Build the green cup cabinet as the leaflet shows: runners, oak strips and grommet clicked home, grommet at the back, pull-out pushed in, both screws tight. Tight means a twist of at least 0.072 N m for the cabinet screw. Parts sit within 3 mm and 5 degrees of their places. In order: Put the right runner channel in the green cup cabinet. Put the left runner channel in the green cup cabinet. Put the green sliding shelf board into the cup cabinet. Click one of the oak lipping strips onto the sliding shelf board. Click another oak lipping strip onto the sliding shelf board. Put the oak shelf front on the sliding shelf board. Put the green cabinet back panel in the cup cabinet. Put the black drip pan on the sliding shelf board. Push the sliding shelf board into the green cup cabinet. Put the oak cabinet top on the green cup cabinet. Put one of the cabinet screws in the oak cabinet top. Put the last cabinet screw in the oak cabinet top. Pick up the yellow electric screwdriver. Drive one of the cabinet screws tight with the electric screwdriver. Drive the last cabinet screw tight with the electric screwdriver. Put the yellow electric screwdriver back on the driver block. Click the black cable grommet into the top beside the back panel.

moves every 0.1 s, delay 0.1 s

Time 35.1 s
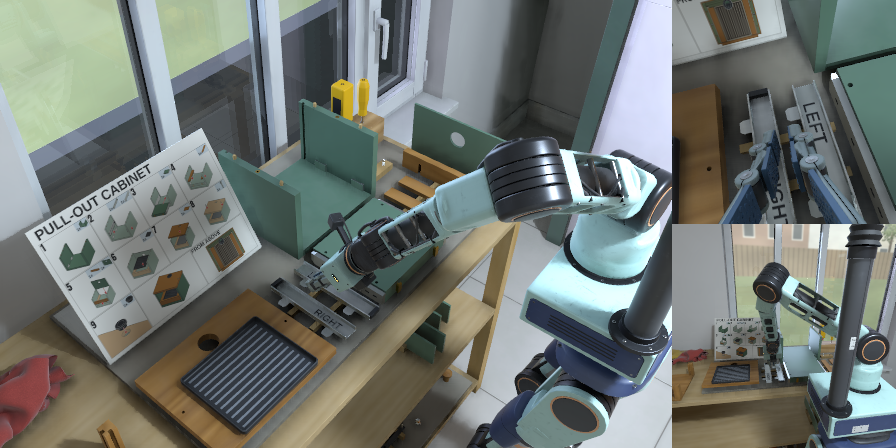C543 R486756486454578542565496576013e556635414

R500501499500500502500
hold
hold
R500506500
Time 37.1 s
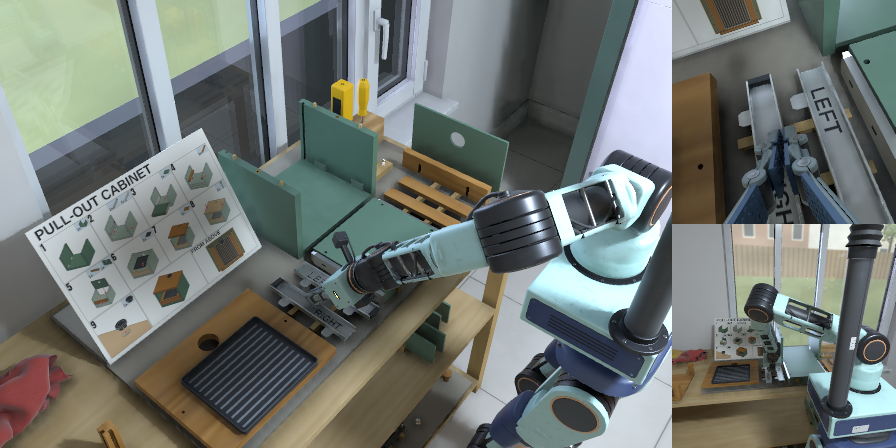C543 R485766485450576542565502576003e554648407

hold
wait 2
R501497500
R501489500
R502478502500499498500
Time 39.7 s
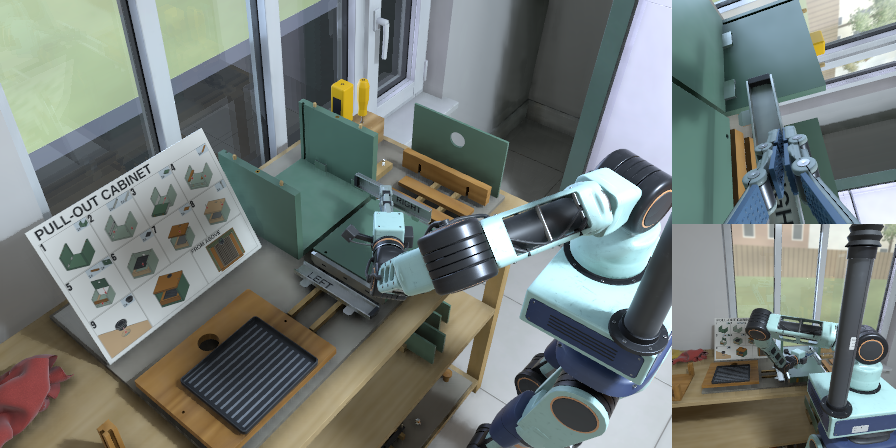C543 R523745542501506600502400506002e539673419

R473510547
R468508541
R467506535
R467504532
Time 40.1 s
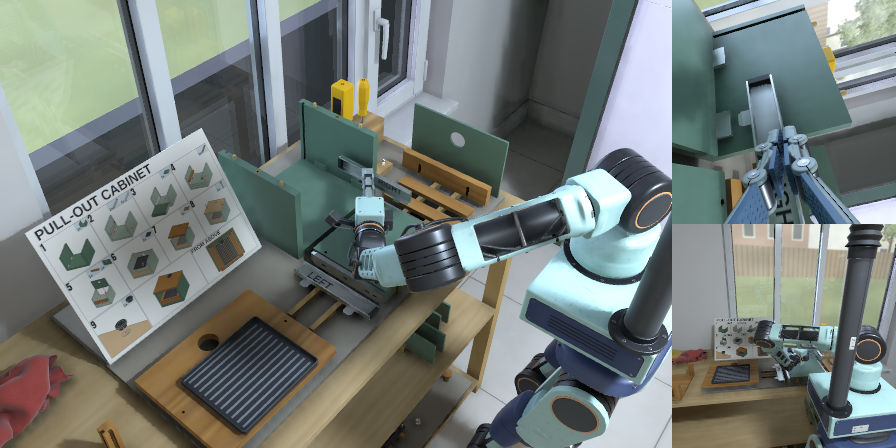C543 R512749562501500600501400500002e532685434

R467503530
R468503528
R470503526
R477502520
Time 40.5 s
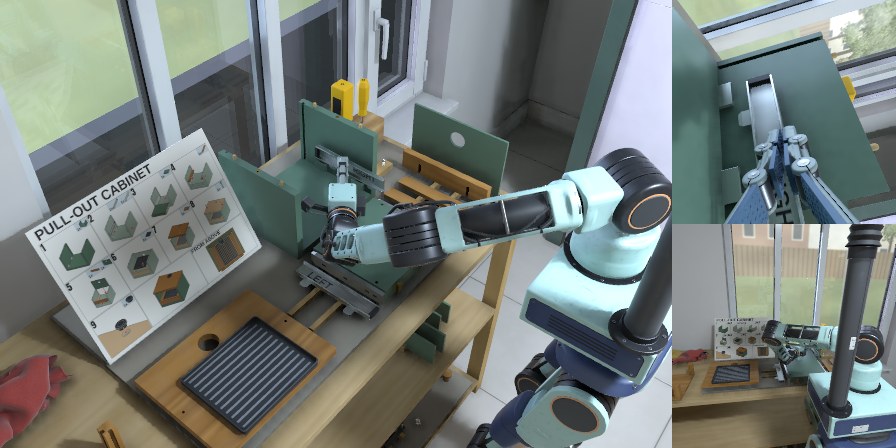C543 R498750574500500600501400500002e528689449

R485502512
R492500505
R497500502
hold
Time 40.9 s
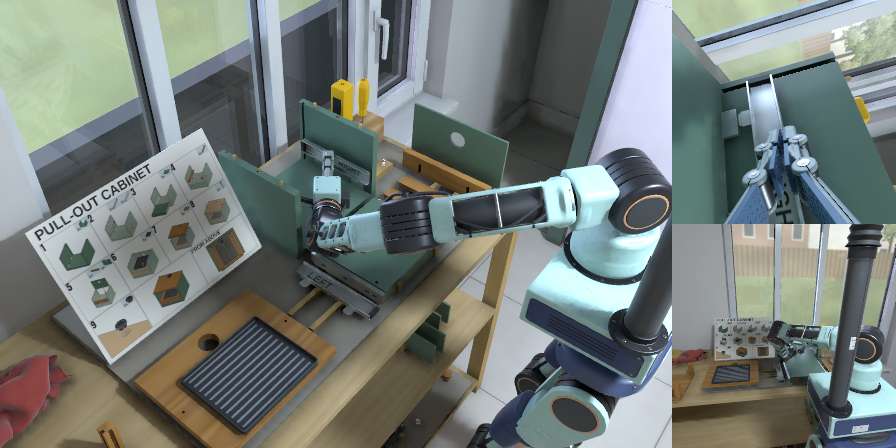C543 R491751580500501600501400501002e527691457

hold
R502500502501500500500
R503500505
R504500507501500499500
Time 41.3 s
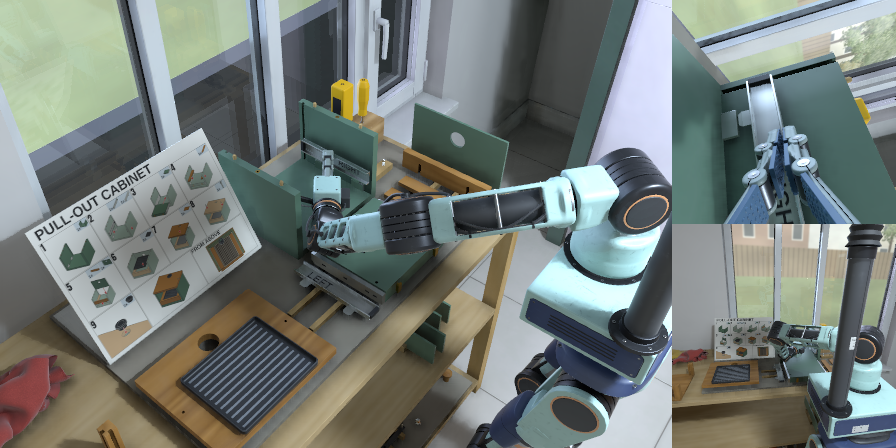C543 R491751581499500600501400500002e527691457

R504501506501499499500
R503503503501499499500
R501505501
R500506500498501502500
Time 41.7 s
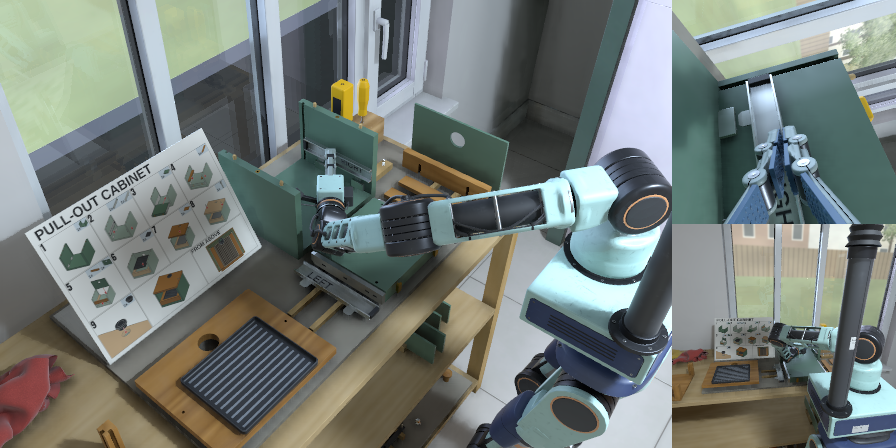C543 R492752583498499600499400499002e528693458

R500508500494501505500
R500507500492500507500
R500506500492500507500
R500504500494500505500
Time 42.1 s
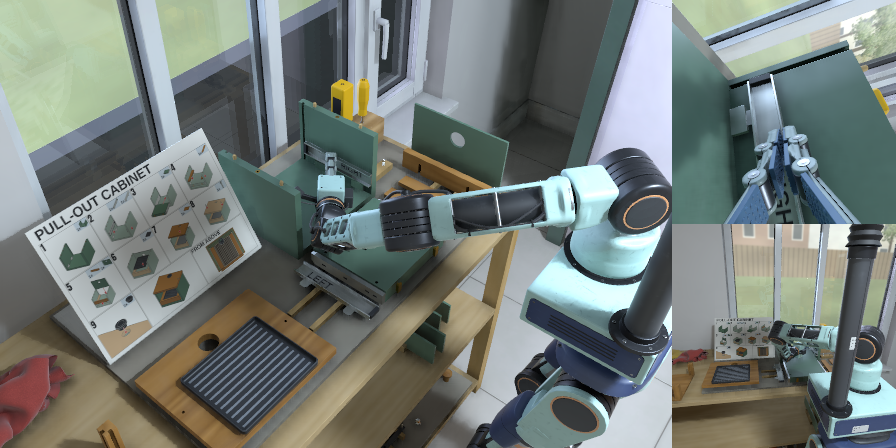C543 R493755583499507600506400507002e527691458

hold
hold
R499505500
R499508500
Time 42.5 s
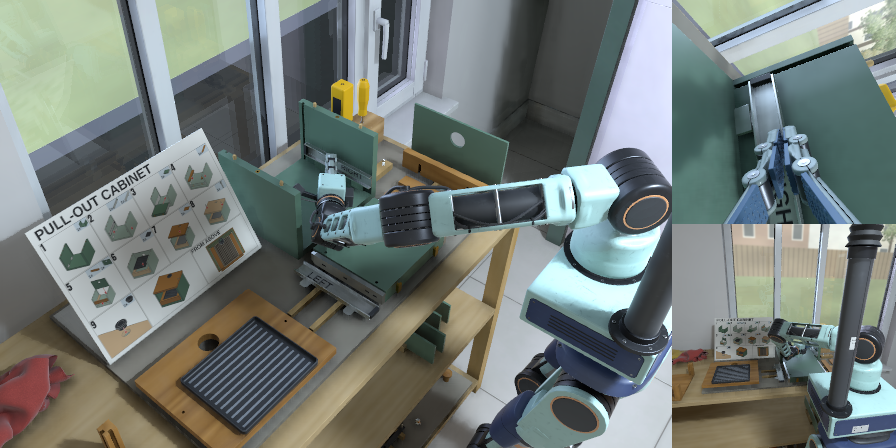C543 R493755583499510599508401510003e527689458

R500511500498500502500
R500514500
R500516500
R500516500
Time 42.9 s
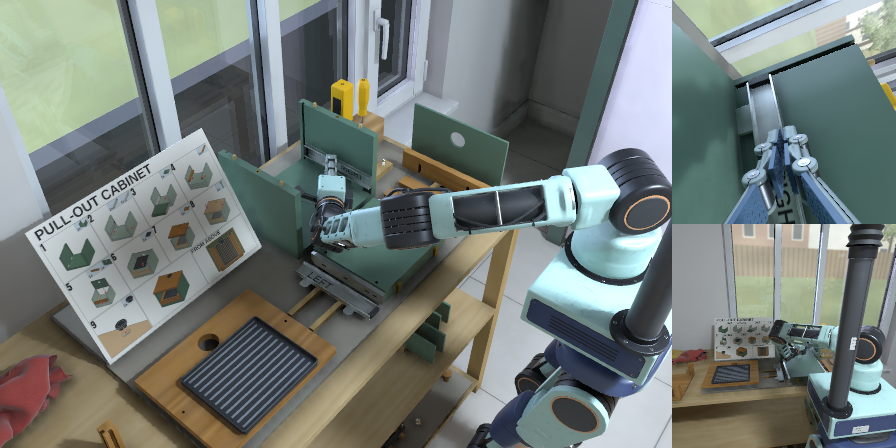C543 R492756583499508600509401509003e527691459

R500512500
R500507500
R500501500
R500497500
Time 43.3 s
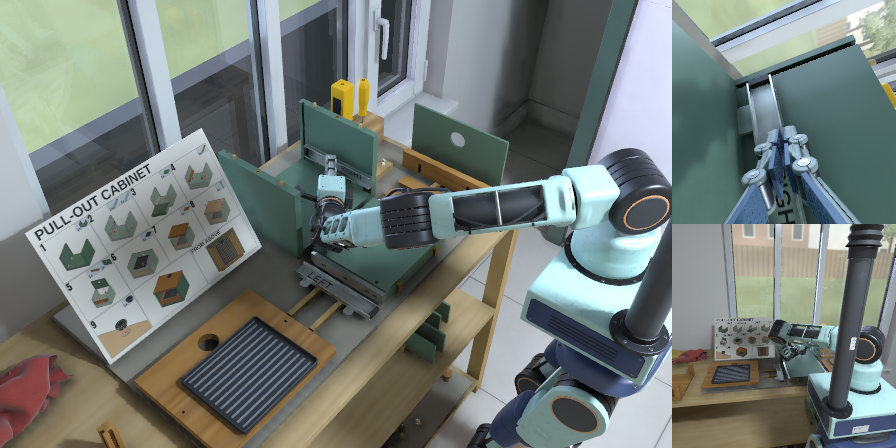C543 R492756583499510599509401510003e527690459

R500496500
hold
hold
R500496500501500501510
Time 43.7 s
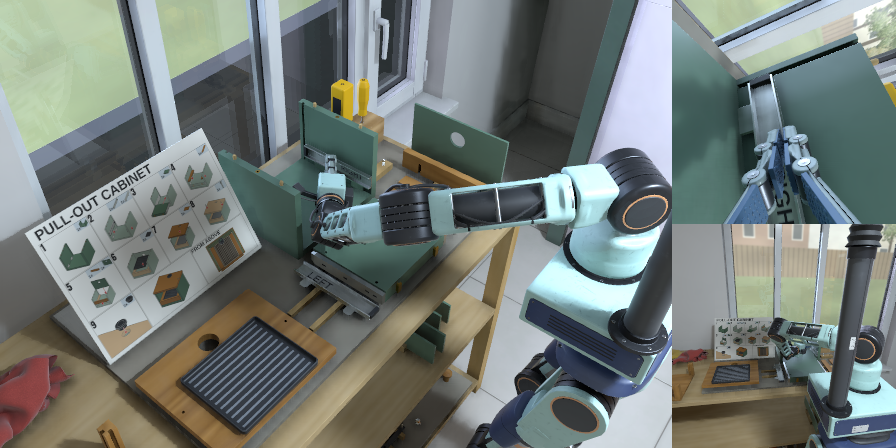C543 R492756583499512599509401513003e527688458

R500496500501500501507
R501499500500500501500
hold
hold
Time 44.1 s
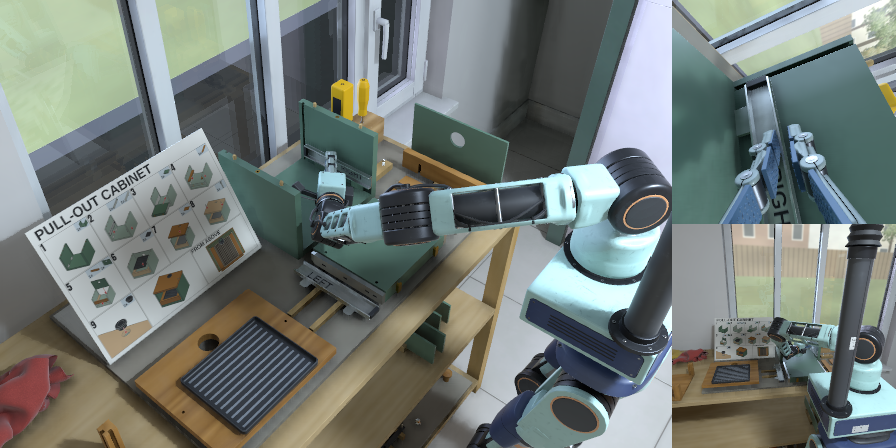C543 R492755583498512599510401512013e527688458

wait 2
R501501497
R501501494
R500499487
R501498480
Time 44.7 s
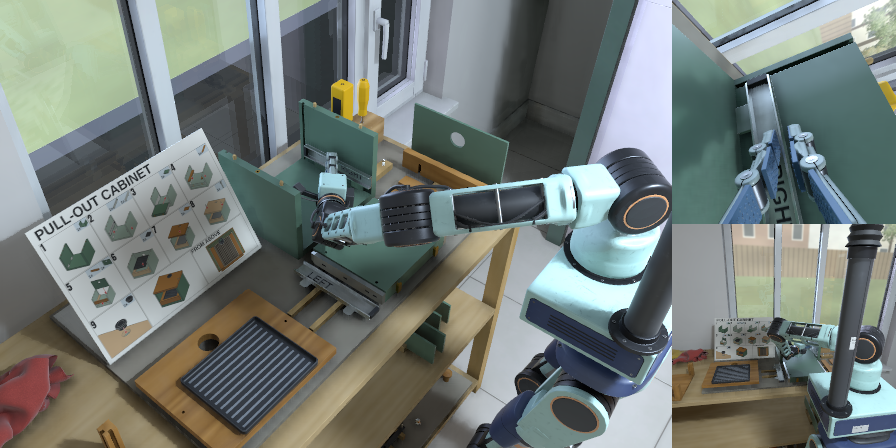C543 R493755582498512599510401512013e527687457

R504492472499500500500
R508486465498501501500
R513482459493503502500
R517483456486505504500
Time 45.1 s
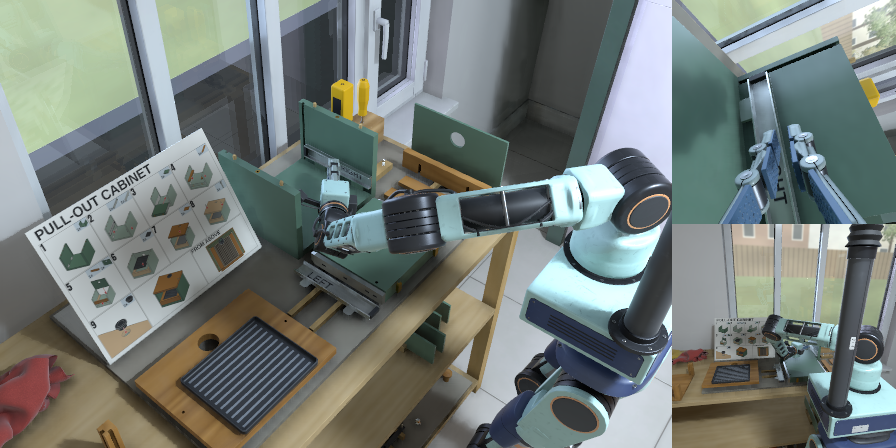C543 R495752571498514599511402514013e528681447

R519488454479508506500
R518494451475510506500
R511498447472511506500
R505500443471511505500
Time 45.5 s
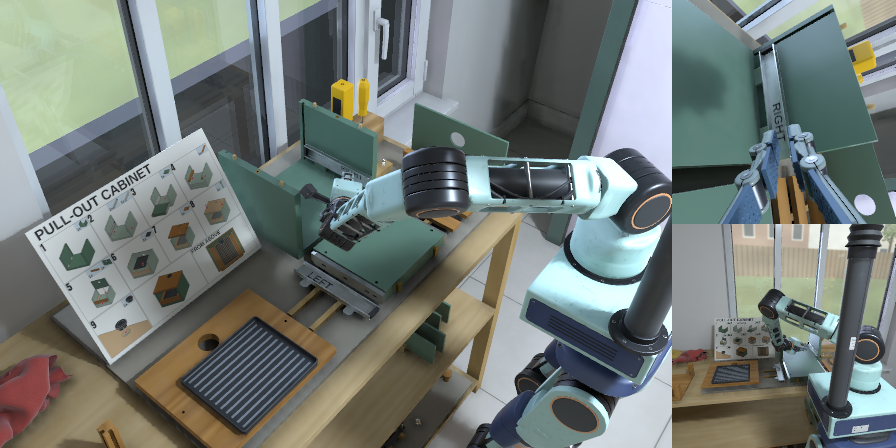C543 R503747551505540591521410539013e534652442

R501501441471510504500
R498502440471510503500
R495502443471511502500
R493502447471513501500
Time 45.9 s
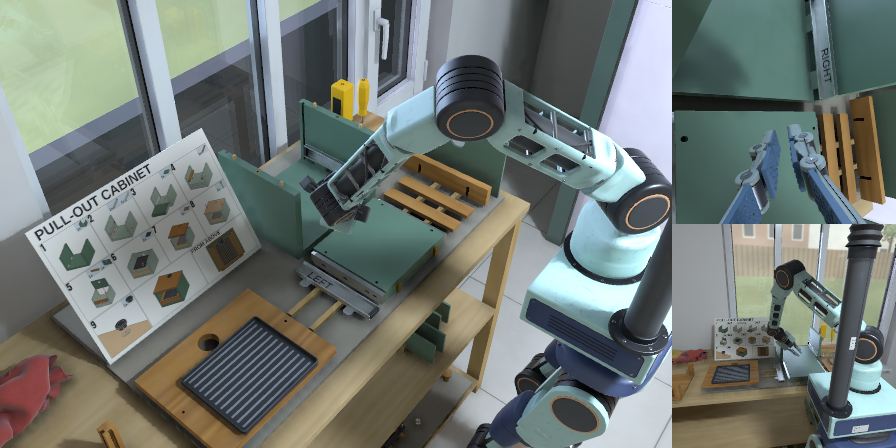C543 R504747526513574566533434568013e544627455

R491502452471514500500
R489501455471514499500
R489502463472513499500
R490505472473513499500
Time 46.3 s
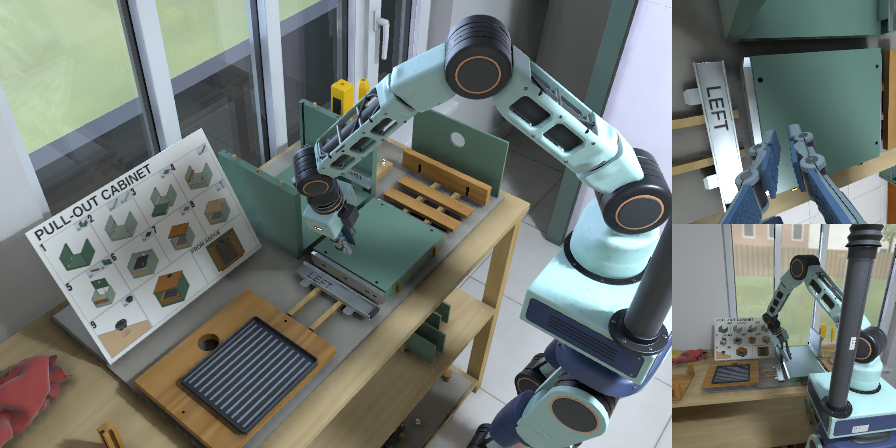C543 R501748504522594528548465580013e548622471

R492509485474512499500
R495512497477509499500
R497511502482507499500
R498507503488504500500
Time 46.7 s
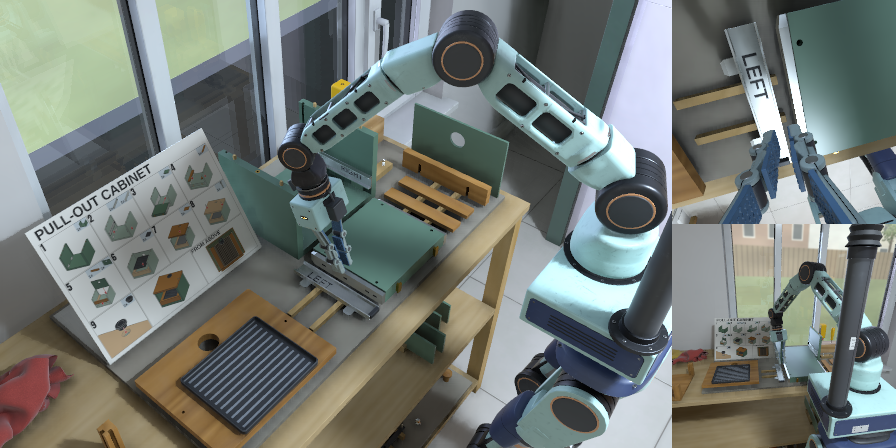C543 R498752497526596490561492579013e546628488

R499504502494502500500
hold
hold
hold
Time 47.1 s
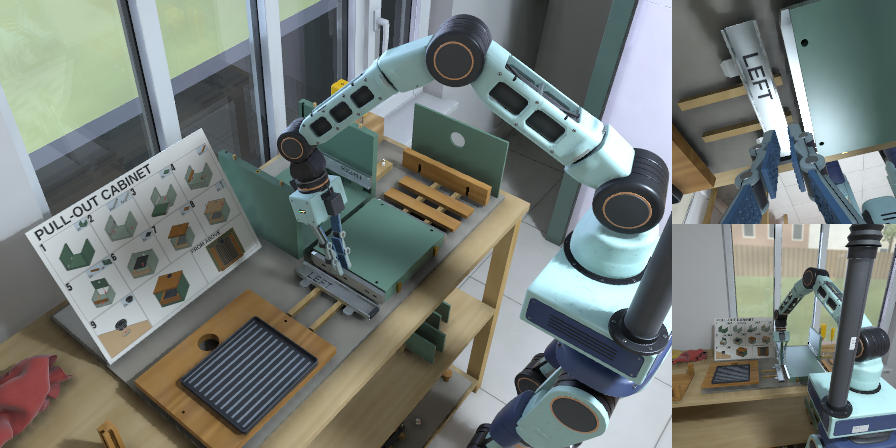C543 R498754498526594478564501577013e546633495

R501506499
R501513498501501500500
R501519498
R501522498501501499500
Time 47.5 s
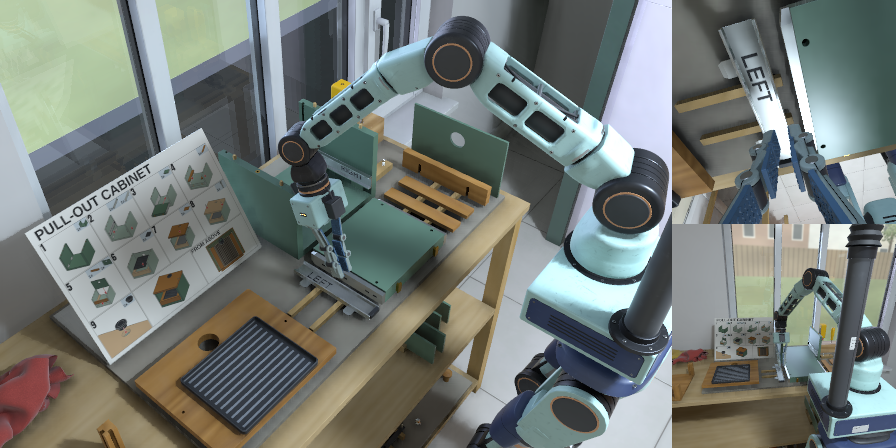C543 R498757497526594478564500577013e545634495

R501520499
R501516499
R501511500
R500509499
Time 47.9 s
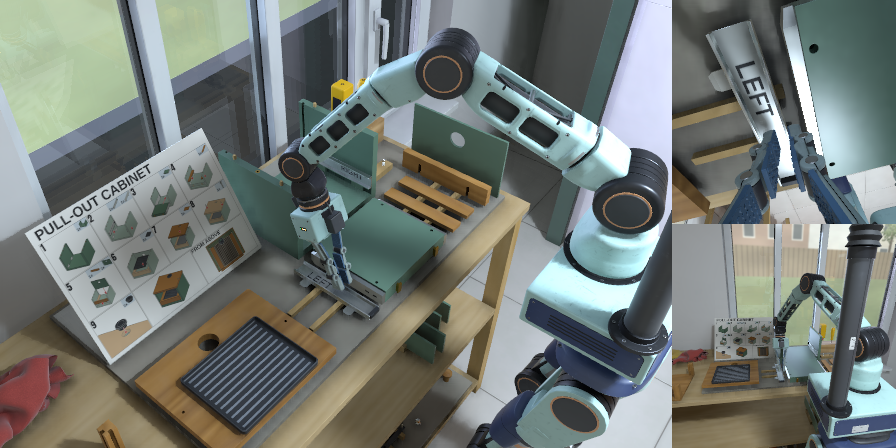C543 R499765497526594479565499576013e542639495

R497506497
R494503493499500500500
R489503487498500498500
R485503482498500497500
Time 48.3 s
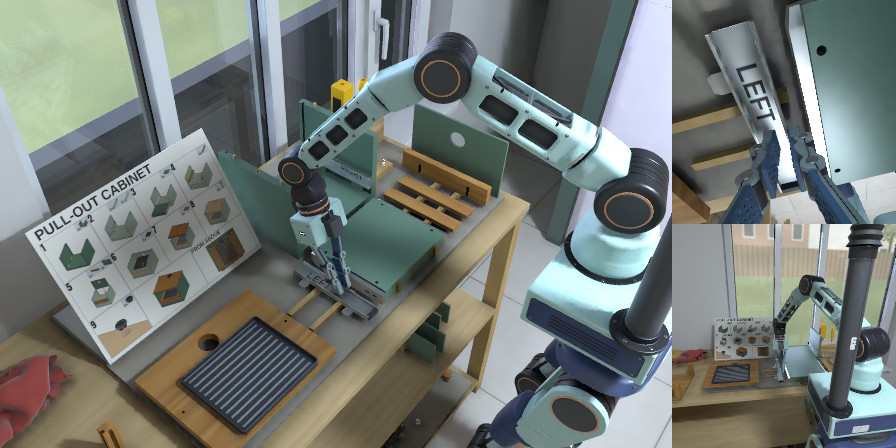C543 R498767496526594478565500576013e541641495

R483503479498500497500
R484503480497500496500
R487503485495500494500
R490503490493500493500
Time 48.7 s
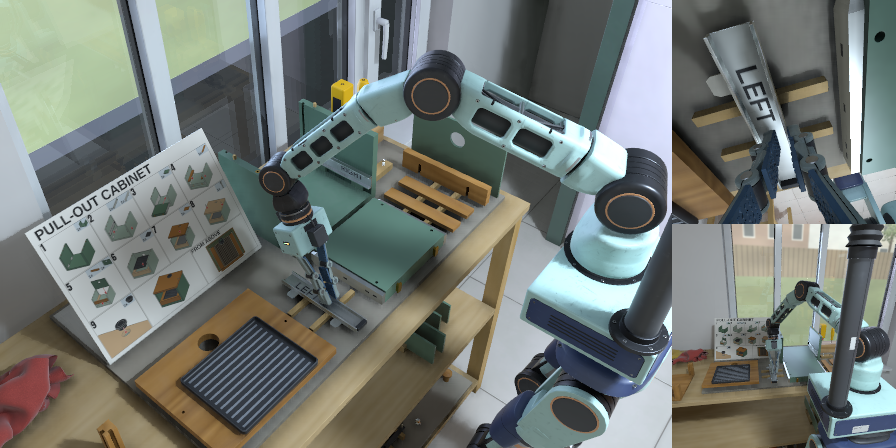C543 R491767488531592475565499576013e537648492

R494503497491500490500
R498503501490500489500
R499504503491500490500
R501504503494501493500
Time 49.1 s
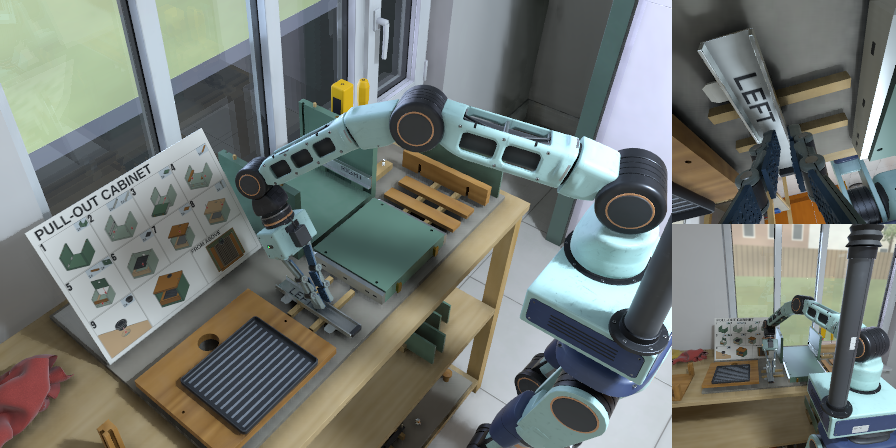C543 R488767486544583464564499576013e532666494

R501504502498501496500
R501504501500500499500
hold
hold
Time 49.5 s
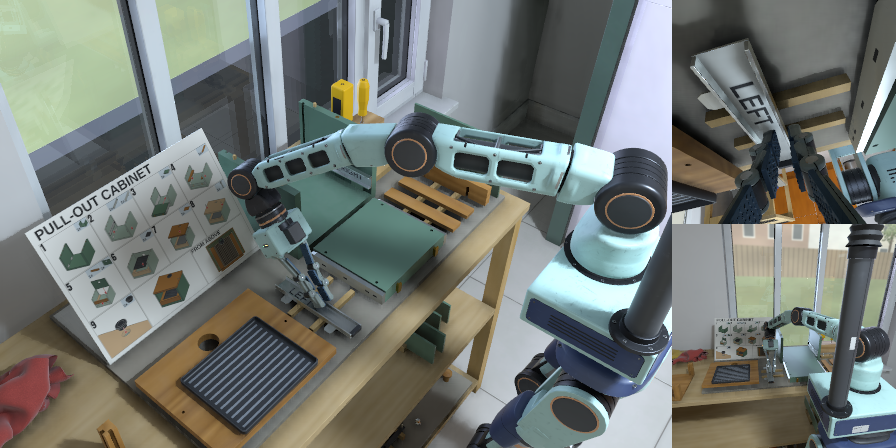C543 R488767486549577458565500576013e532678494

R501504500501500499487
hold
hold
hold
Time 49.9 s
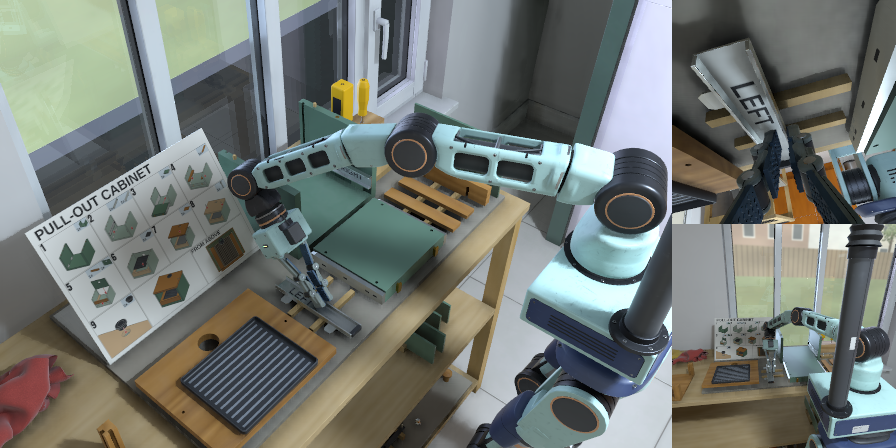C543 R488767486549577459565500576008e532678494

hold
hold
hold
hold
R501497499
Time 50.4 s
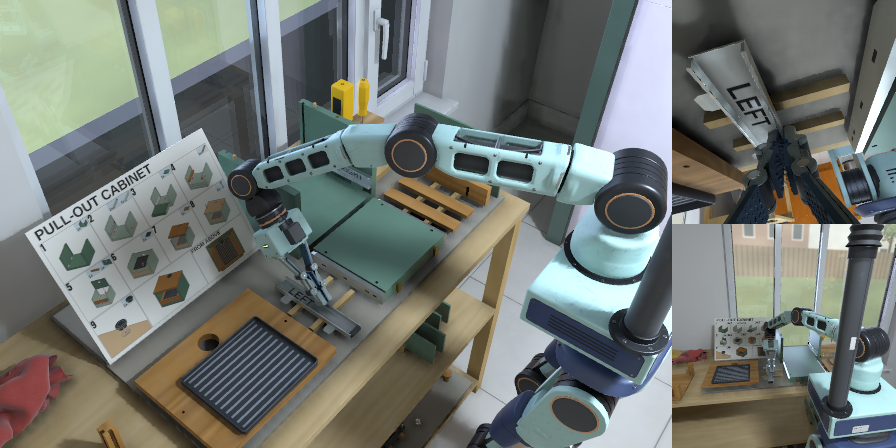C543 R488767487549577459565499576002e532678494

R501490499
R502477499501498501500
R503468499501496503500
R505466499504492507500
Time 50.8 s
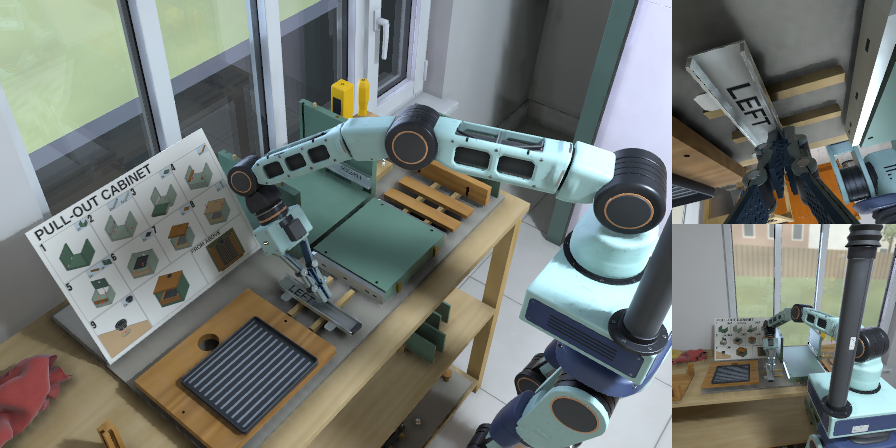C543 R489763486549577460564499577002e532672494

R508468500507487511500
R510469501510482515500
R510472502511480517500
R510474505511479518500
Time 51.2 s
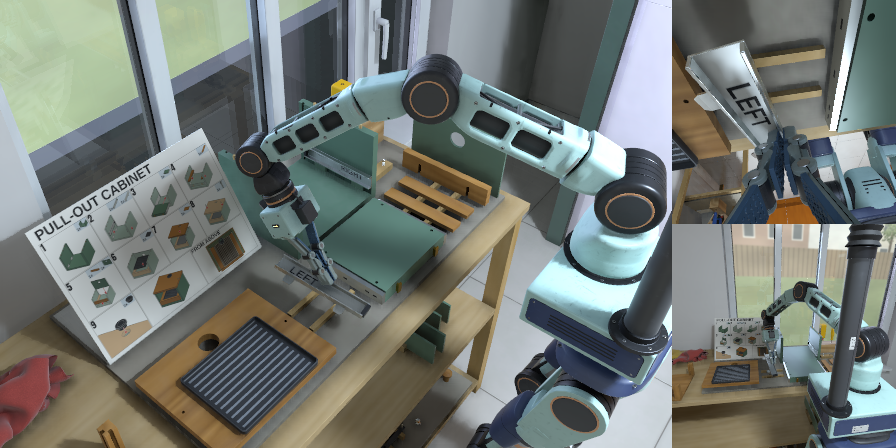C543 R492749486541588477549500587002e538643490

R510476510511478519500
R508480519511479519500
R505484528510479520500
R503488535509479520500
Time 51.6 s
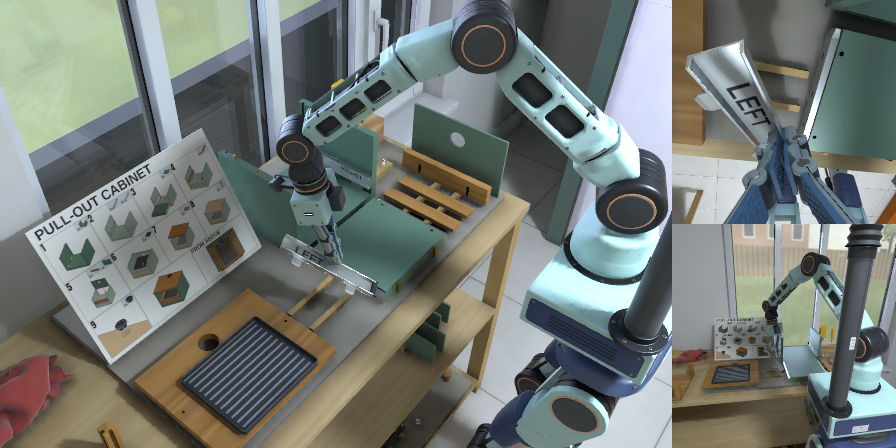C543 R495739491517599502520494598002e553617482

R503489539509480520500
R502491539509480520500
R500493537509479519500
R498497533509477517500
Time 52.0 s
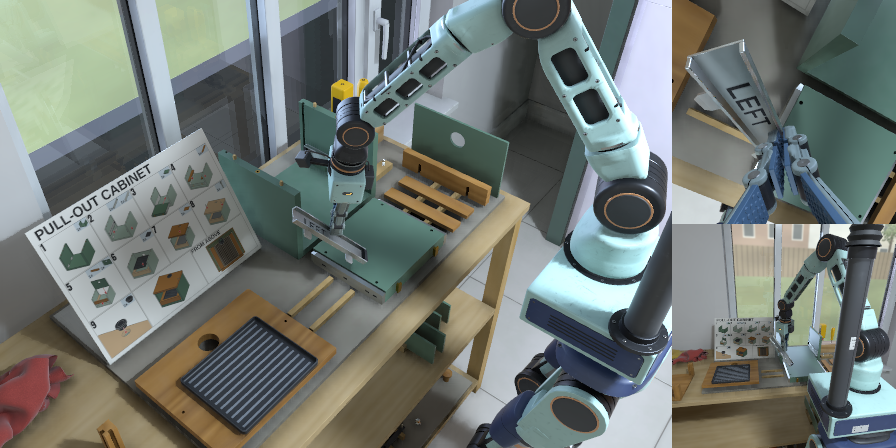C543 R497734507483597516492482598002e570604482

R496501529509476516500
R495505527510475515500
R494507525511475514500
R494508524511475513500
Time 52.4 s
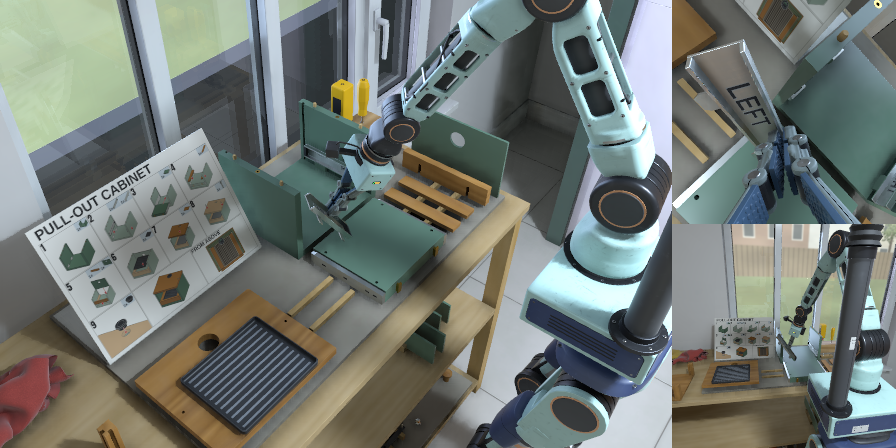C543 R495734520454587518464463586002e576602489

R494508524510474513500
R494508523510475514500e493519532
R494508520511477516500e489523529
R494508512513480518500e486527529
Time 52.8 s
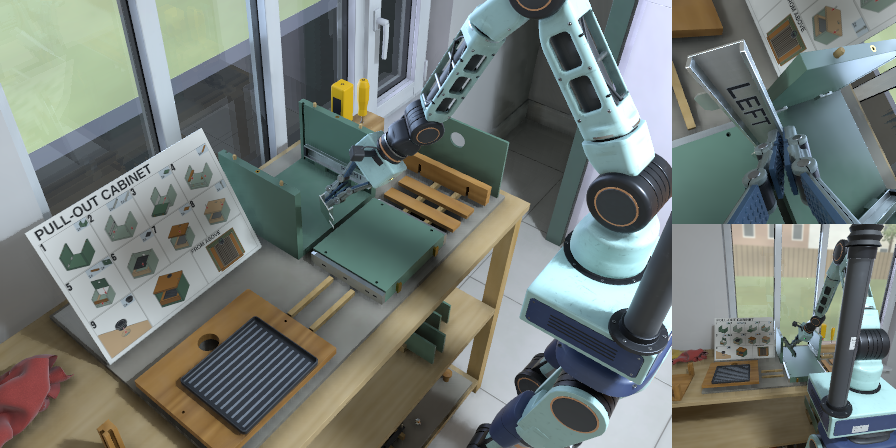C543 R493738530432573508445442560002e575609502

R496508507514484521500
R497508502514487524500
R497508499514488525500
R496507498514488525500
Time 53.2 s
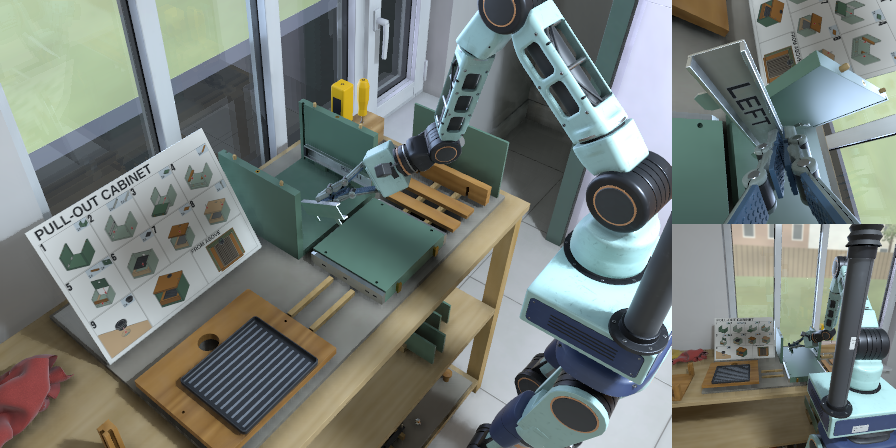C543 R491741533413549500454417532002e568623515

R496507498514488525500
R493507499513490524500
R488506500511491522500
R478505504508493515500
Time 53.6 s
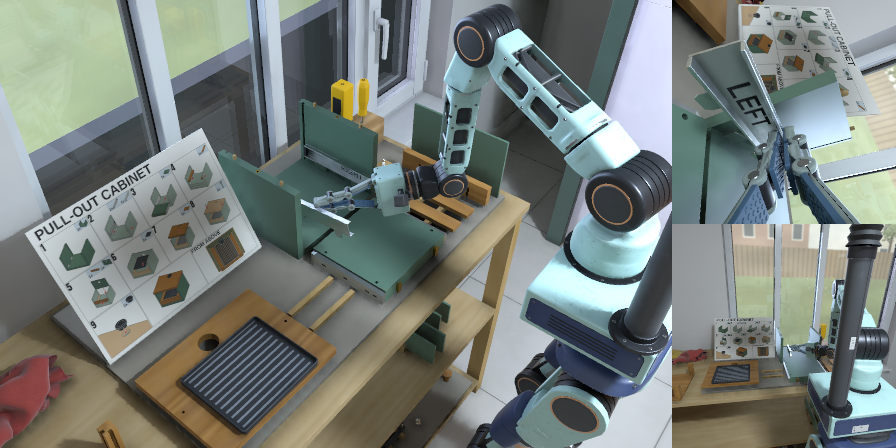C543 R489745532402515490484401507002e564648530

R468505510504496509500
R463506517
R464507522
R468507523500501499500
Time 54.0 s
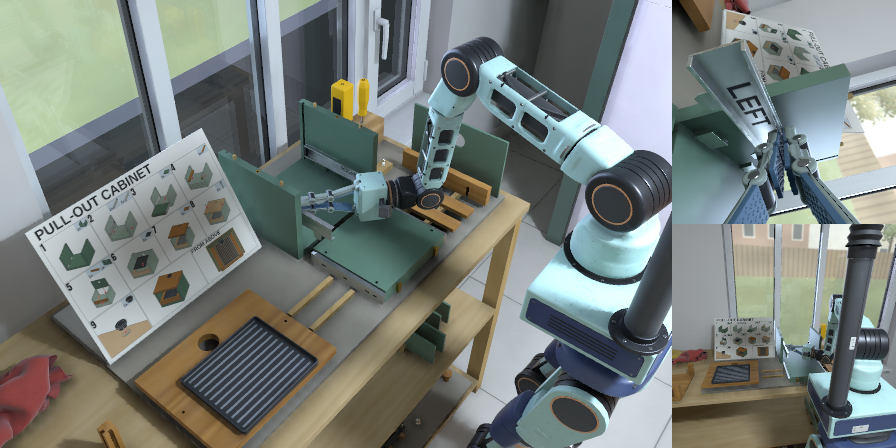C543 R477748536402499483501400499002e560663533

R472507522
R480506518
R487503512
R494501506
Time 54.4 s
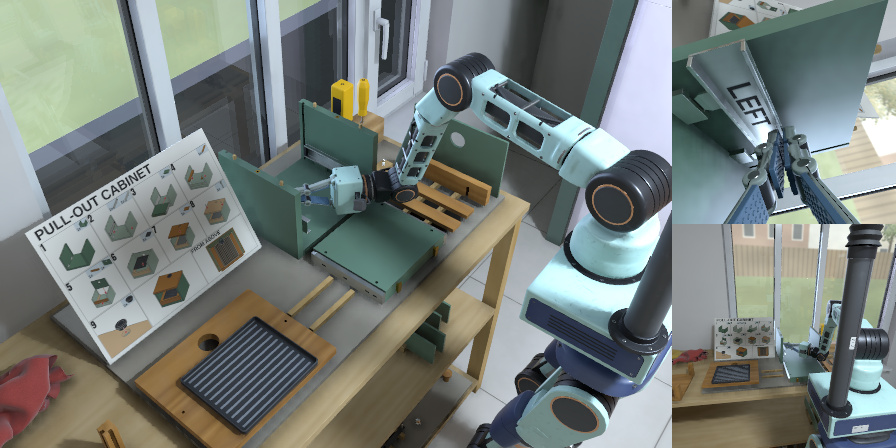C543 R465751545402500482500400499002e558670532

R497500502500501500500
hold
R500499500
hold
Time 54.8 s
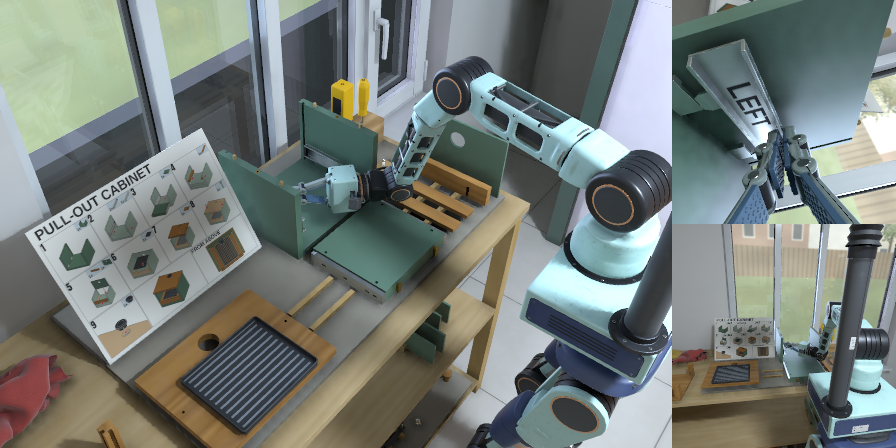C543 R464751547401500484500400499002e558671532

R500499497
R499500494
R498499493500499501500
R499499494
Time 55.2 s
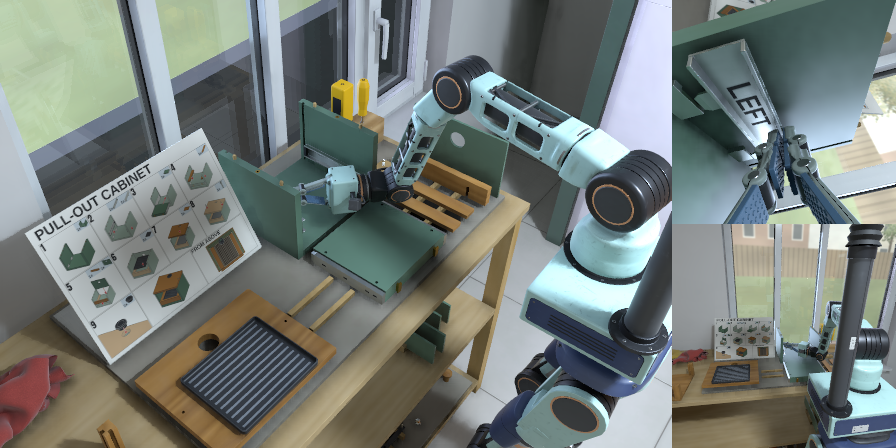C543 R463751545401500484500400499002e557671532

R500502497
R500505499
R499507499502500497500
R500508499505500495500
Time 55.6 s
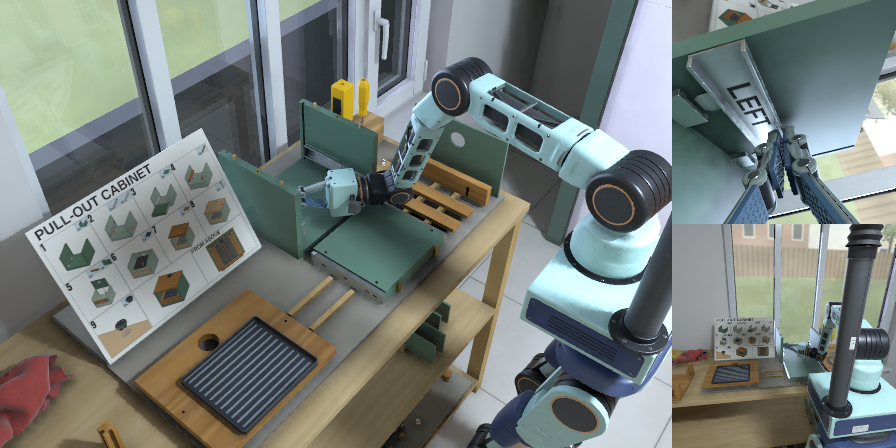C543 R463752544401499483501400499002e557672531

R500506499508500494500
R499507499509500493500
R499504500506499495500
hold
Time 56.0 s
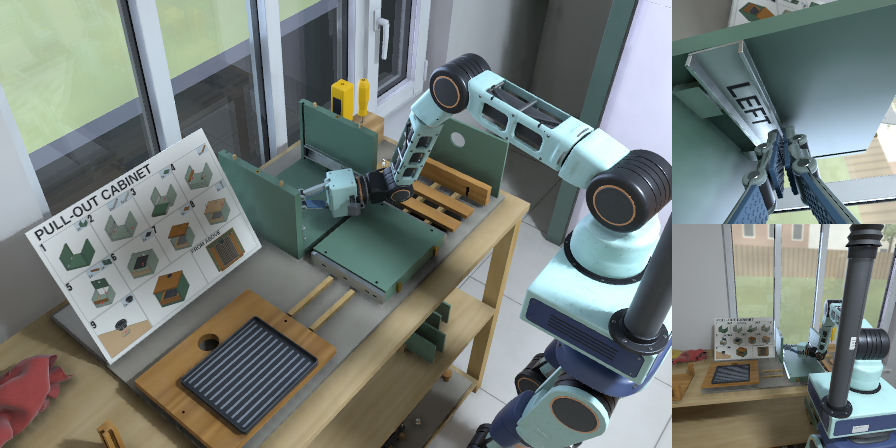C543 R463755544402508483493401490003e555668529

R499501500501500499500
hold
hold
R499504500501500499500
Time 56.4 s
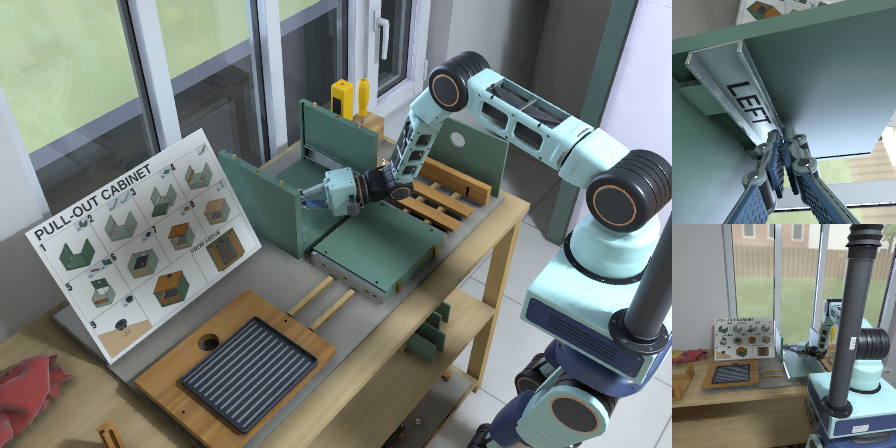C543 R463755544402511483491401488003e555668529

R499508500
R499511500502500499500
R499514499
R499516499
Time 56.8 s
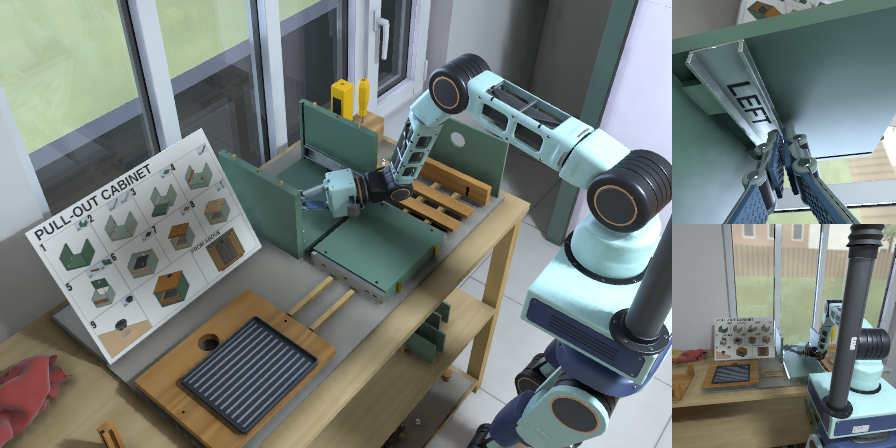C543 R463756544402510483492401488003e555669529

R499516500502500496500
R500511499
R500506499
R500501499
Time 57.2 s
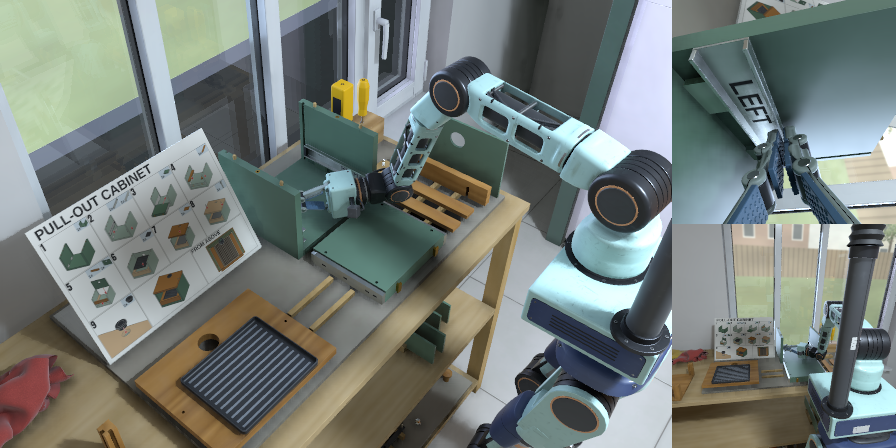C543 R463756544402509483493401488003e555670529

R500496499
R499495499
hold
R499495499501500501500
